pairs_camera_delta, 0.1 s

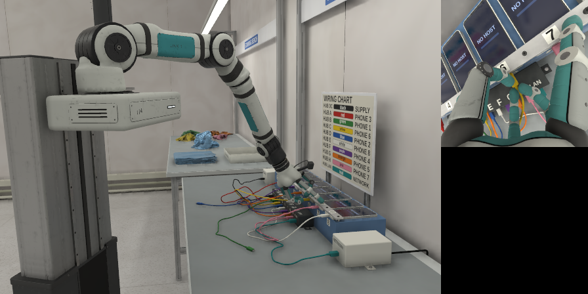R 314 196 1406, 56 80 19, -82 57 -1, 13, tips 0 -14 131, 104 -34 137, 9 12 132, -10 12 132, -103 -34 137. Base. Camera 1366, -3 -99 -16

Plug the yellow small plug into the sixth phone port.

position x=+0 y=+2 z=+1 grip=-2 thumb thumb_x=+0 thumb_y=+0 thumb_z=+0 index index_x=+0 index_y=+0 index_z=-1 middle middle_x=-2 middle_y=-1 middle_z=-1 ring ring_x=+2 ring_y=-1 ring_z=-1 little little_x=+1 little_y=+0 little_z=+1 | base forward=+0 left=+0 turn_left=+0.0
